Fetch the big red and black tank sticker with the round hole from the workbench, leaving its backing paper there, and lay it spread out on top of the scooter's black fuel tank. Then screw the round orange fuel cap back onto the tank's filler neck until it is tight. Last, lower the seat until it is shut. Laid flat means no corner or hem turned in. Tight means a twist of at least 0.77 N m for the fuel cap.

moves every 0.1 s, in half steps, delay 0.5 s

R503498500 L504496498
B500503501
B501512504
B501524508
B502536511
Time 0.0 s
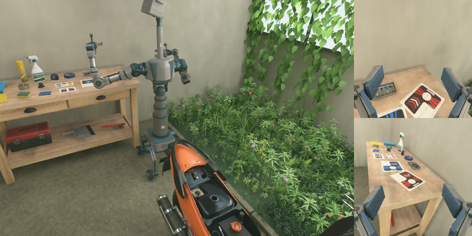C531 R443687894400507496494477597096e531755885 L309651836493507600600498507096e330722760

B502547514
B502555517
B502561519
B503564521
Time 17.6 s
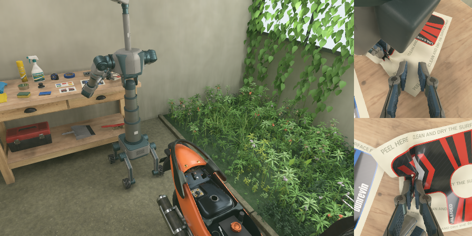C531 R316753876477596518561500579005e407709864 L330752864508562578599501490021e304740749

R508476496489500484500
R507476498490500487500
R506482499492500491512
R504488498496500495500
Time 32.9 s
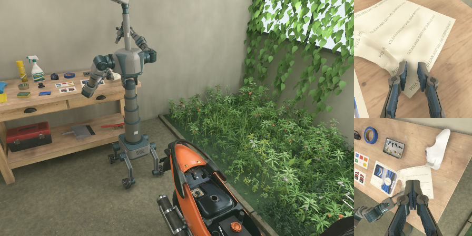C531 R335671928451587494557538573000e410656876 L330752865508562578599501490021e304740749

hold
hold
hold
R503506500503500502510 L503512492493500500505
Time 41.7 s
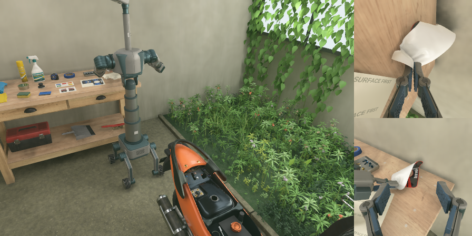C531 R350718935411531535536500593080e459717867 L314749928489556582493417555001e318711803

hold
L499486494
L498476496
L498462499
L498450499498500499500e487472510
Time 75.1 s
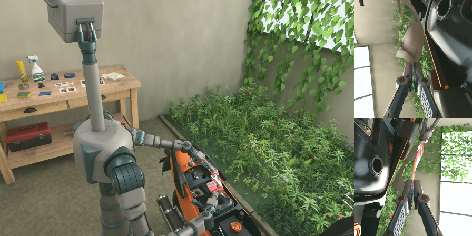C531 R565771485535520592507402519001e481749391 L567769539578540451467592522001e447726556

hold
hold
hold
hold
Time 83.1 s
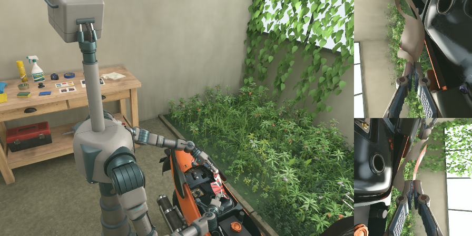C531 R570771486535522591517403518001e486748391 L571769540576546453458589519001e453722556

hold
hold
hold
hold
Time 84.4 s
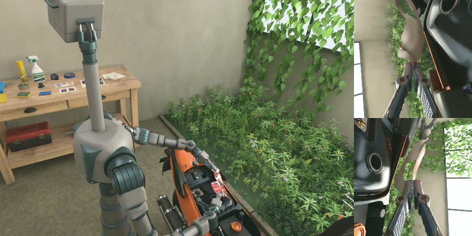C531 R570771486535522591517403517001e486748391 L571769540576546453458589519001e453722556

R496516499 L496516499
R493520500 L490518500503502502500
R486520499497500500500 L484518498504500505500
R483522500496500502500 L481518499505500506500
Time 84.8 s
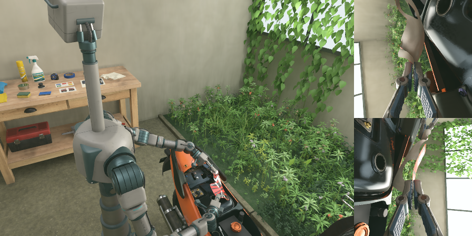C531 R568774485535522591516403518001e484749392 L569772539576546453458589519001e452724555

R480522500496500502500 L480518500506500509500
R480524500496500502500 L480518500506500509500
R481524499494500501500 L480518500507500510500
R483524500491498498500 L483520500510502513500
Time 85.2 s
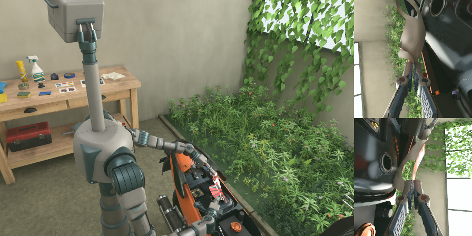C531 R568779485535522591516403518001e482749393 L568776539575547453457588520001e452725553

R484524501488498499500 L484518501512502514500
R484526501486498499500 L487520498514502518500
R486528499484498501500 L487520498516504519500
R487526500483498500500 L488520499516504519500
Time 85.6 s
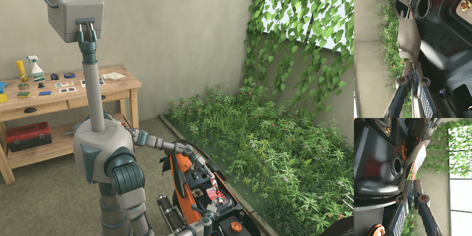C531 R564784485535526590517404521001e480750393 L565781538572554456452584524001e450725555

R489524502483498500500 L488520499515504516500
R493516500486498499500 L491514498510502513500
R494510498491498498500 L493510500507500510500
hold
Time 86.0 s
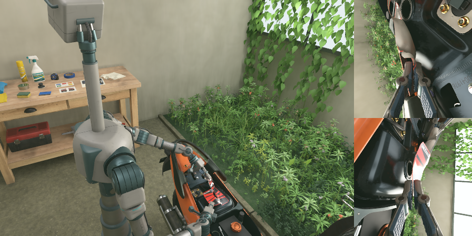C531 R561790485533534588516406530001e481749391 L562786538564565460443576532001e453722557

hold
hold
hold
R494498501
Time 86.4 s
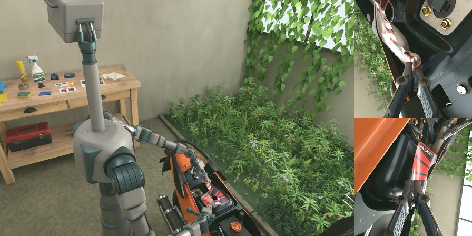C531 R559795485532543584515410540001e482749390 L560791538556575465436566540001e456719556

R491500498500500500511 L499496502500500500518
R492496497
R497492498
R496494495 L496496499
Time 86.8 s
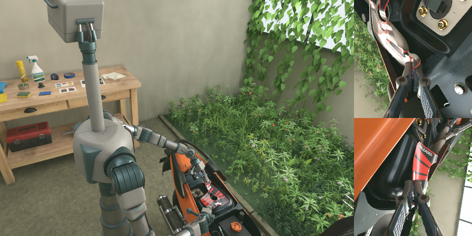C531 R559796485532543584515410541001e482749390 L560791538555577466435564540001e456719556

R494494491 L492492501
R490494480 L486486505
R486494472e487498483 L482482507
R487494468e485496479 L480480510
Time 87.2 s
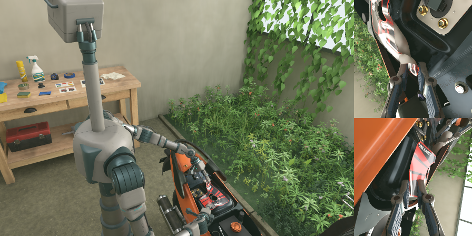C531 R558795484532543584515410541013e481749389 L560791538555577466435564540020e456719556

R487494468e487496478 L480480510
R487492468e488494476 L482480511
R485494469e489494477 L481480509
R489494477e493496485 L486484505
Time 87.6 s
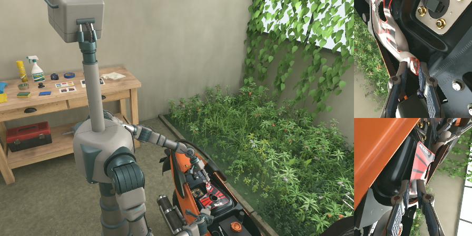C531 R556795480532543584515410541013e479748386 L558789539555577466435564541020e454718559

R492496487e496498492 L490490503
R496496495e501500498
Re502500501 L497496500
hold
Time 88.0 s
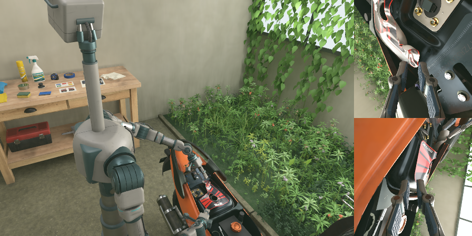C531 R554794473532543584515410541013e476747380 L555786541555577466435564541020e450717564

hold
R502490501496498505503 L494488505
R506480505494498511496 L492476511
R514468511493498520500 L487458520
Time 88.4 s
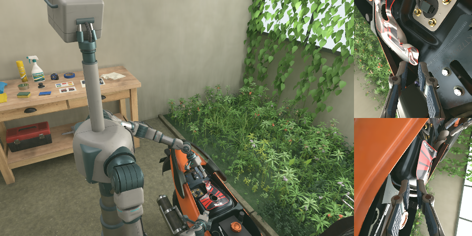C531 R553794471532543584515410541013e475747379 L554785542555577466435564541020e449717565

R519458514489496529489 L481446526
R524450515485496534500 L471442529498496499500
R525448516487498535500 L468448523497492500500
R521454515491504533500e554492528 L466454519494488501500
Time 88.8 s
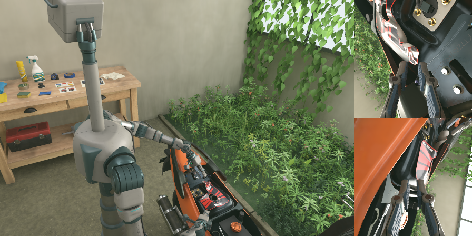C531 R554793472530546584518411543011e478746378 L553783543555577466435564540020e448716567

R517464515492512531500e535498531 L464460515492484501500
R512470514494520528500 L460464513492482501500
R510474513495526526500 L458462513493480502500
R510478513497528525500 L458462513493480502500
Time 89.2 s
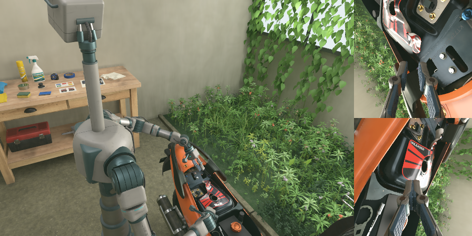C531 R559783475516558580537422550000e490743380 L548772549556576467434565538020e440711575

R509478514497528525500 L458464513492482501500
R509476514497528525500 L458464513492482501500
R510476513497528525500 L458464513492480501500
R512476514497526525500 L459464512493480502500
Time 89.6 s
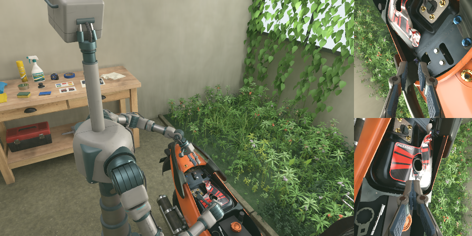C531 R562777478513565575559435547000e495743385 L540764552559575471429565525020e431708582

R510478513495526526500e513502542 L459464512493482502500
R512478514497528525500 L459464512492482501500
R509478514497528525500 L458464513492480501500
R509476514497528525500 L456464512493480502500
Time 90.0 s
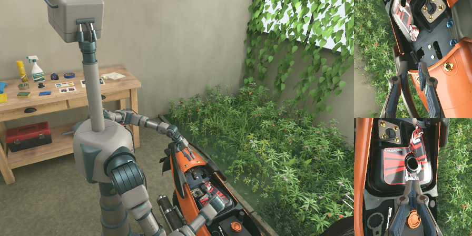C531 R565773481515570570579449534000e497743390 L531756555562574476425566511020e420704586

R510476513495528526500 L457462511493480502500
R510478513495528526500 L459464512493482502500
R510476513497528525500 L460464513492482501500
R508476513497528525500 L459464512492480501500
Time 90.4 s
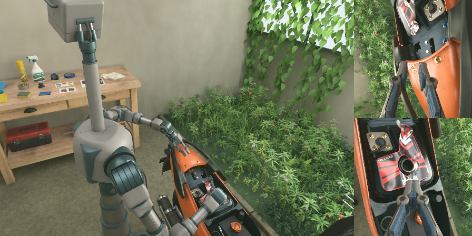C531 R568769485515574565592466517000e500744398 L522749558564574481424565496020e410701589

R509476512497528525500 L456464512493480502500
R509474514495528521500e516490546 L457464511493480502500
R511472516494530515500e513490547 L459462512493480502500
R511470516490534510500e517486537 L459464512493482502500
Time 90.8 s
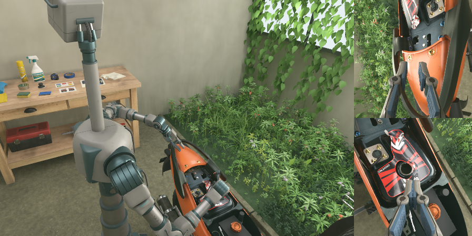C531 R570764488513579560599485498000e504742406 L513742561566574487425563481020e401696591

R513468517487536508500e531478523 L459464512492482501500
R513466517488536506500e542472511 L457464511492480501500
R512466514488536506500e546466509 L457462511493480502500
R512466514488534506500e546462512 L459462512493482502500
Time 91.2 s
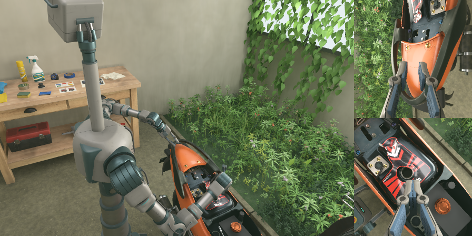C531 R572759491513583554597500476000e507741415 L504735564566575493428561467020e392690592

R512466514488534506500e547458517 L460464510493482502500
R509468514490534507500e541458523 L460466510493482502500
R508470513491532506500e535460526 L463466510493482502500
R506476509492524504500e526468522 L472474507494486501500
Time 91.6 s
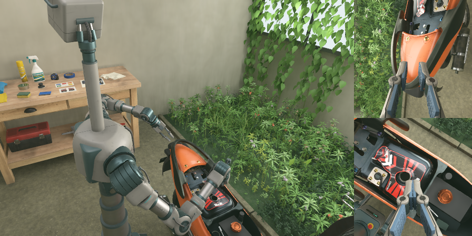C531 R575753496521589541587502451000e514735418 L495727567566575498433558453020e383683592

R505484504495516504500e518478516 L482482504497492500500
R502490501e508488509 L492490501499496502500
R501496498500502500500
R500496497
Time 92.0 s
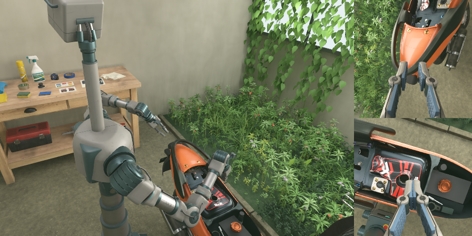C531 R577747499526592528573501431000e523727422 L486720570565576503440554441020e375674591

hold
hold
hold
R501498496 L499498494
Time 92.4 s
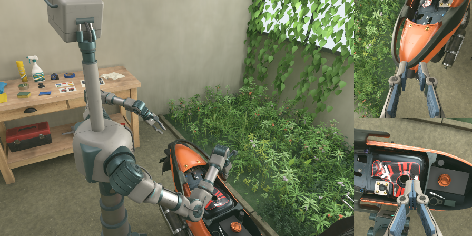C531 R578745500526594524567500426000e525724424 L484718571564576505442553438020e373672590

hold
R501498496
hold
L500496497
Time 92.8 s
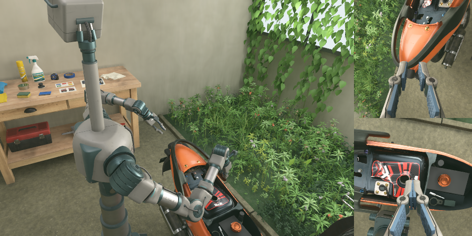C531 R578745500526593524567500426000e525724424 L484718571564577505442553438020e373672590

hold
R500500497e507498498 L500500497
R498512496e518498486 L500512497e502520501
R498528496e525506479 L500528497e502536501
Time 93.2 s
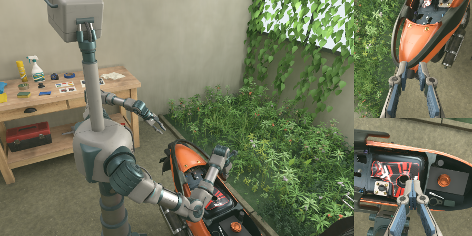C531 R578745500526593524567500426000e525724423 L484719571564577505442553438020e373672590

R500542497e525516479 L500542497e502546501
R500552497e523522482 L500550497e503550502
R500550497e519524484 L500548497e503548502
R500542497e516526492 L500542497e503546502
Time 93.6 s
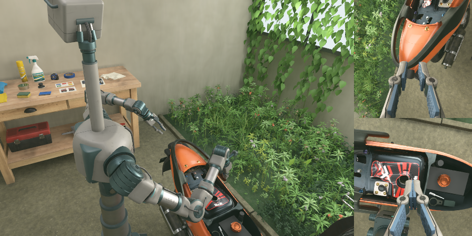C531 R578746500527593524567500426000e527724422 L484720571564576505442553438020e373674590

R497536498e514528495 L498536496e502544501
R498534496e514528495 L498534496e502542501
R500536497e512528497 L500536497e503540502
R500534497e514528498 L500532497e503540502
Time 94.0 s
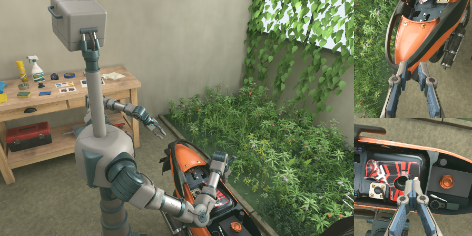C531 R578757500527594523567499426000e532728417 L484731571564577505442553438020e373684590

R500534497e515528496 L498534499e503540502
R500530497e518526496 L498532499e502540501
R500518497e520518497 L500520497e503534502
Re516504499 Le502520501
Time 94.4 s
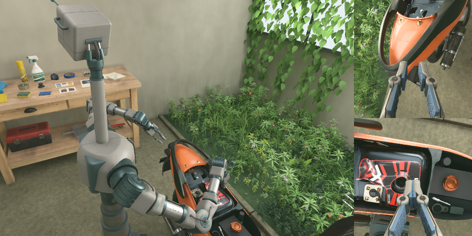C531 R578766500527593524567500426000e534735415 L484739571564577505442553438020e373692591

hold
hold
hold
hold
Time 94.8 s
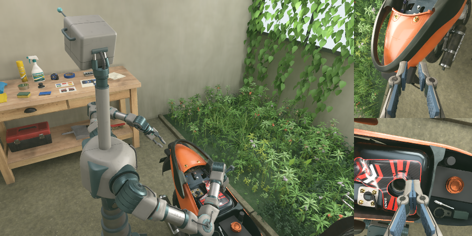C531 R578773500527593524567500426000e538740413 L484746571564577505442553438020e373699591

R499500494503502502500 L508502489501502498500
R497502490508504506510 L521506475505508496503
R495508486515506513507 L541514458509514494500
R493512482520508517506 L557520443510518493503
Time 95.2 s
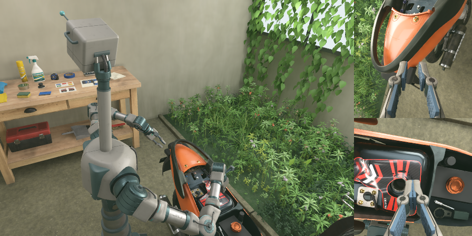C531 R578773500526593524567500426000e539740413 L484746571564576505442553438020e373699591

R494514478523510519500 L568522436512520491500
R495514476525510521504 L568524431513522490500
R492514477526510522500 L568524431516524489500
R492512477526510522503 L568524431516524489503
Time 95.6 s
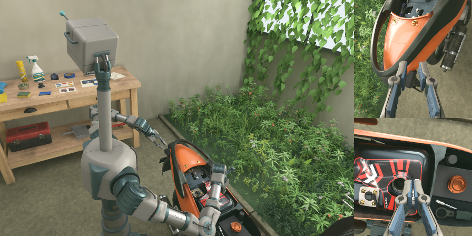C531 R578774498521593530564510424008e538741410 L491749565567574503439557445023e378708592

R494512478525512521500 L568524431513522490500
R494512478525512521503 L568524431513522490500
R492514477526510519500 L568524431513524490500
R492512477526510519503 L567524433513524490503
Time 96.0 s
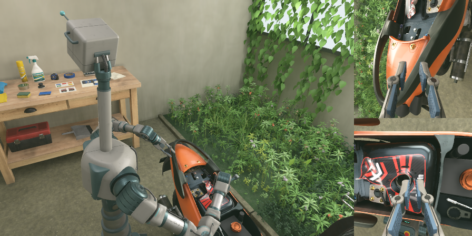C531 R577777494511589543556530423010e534746401 L504754553571570499436565459023e396730590

R493512480525510521500 L569528434513522490500
R494512478525510521503 L566528437513522490500
R494512478525512521500 L562534446512518491500
R494510478525512521503 L557540460508514493500
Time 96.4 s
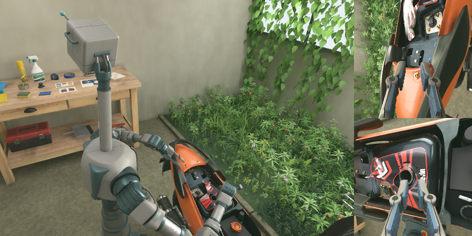C531 R575780489503581558544552426017e529750393 L519760538576565493435573477026e413743583

R493512480525510521500 L548544476
R493512480526510519503 L542546487501502498500
R491510481526510519500 L538546493
R494508481521510518500 L532544497
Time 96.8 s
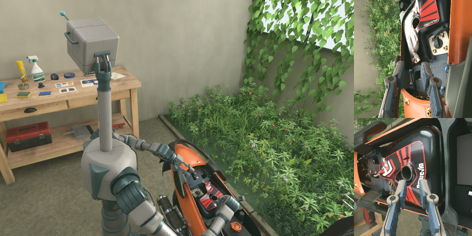C531 R574784484496567574526572436025e522755387 L536768524578561486438578495029e427750575

R495506486517508515500 L523534499
R496504492511506508500 L514520501
R495500496505502504500 L505508504
L498502503
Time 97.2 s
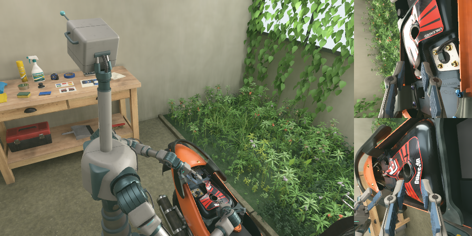C531 R573787480493552585510585449029e516759383 L546778520578560485439579498029e434754569

hold
hold
hold
hold
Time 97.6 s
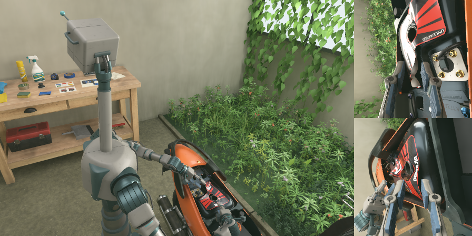C531 R573788478493545589503589455029e512761382 L549782520578560485439579498029e436756566

R496496502 L498496503
R496496505
R496496505 L498496503
R496496502
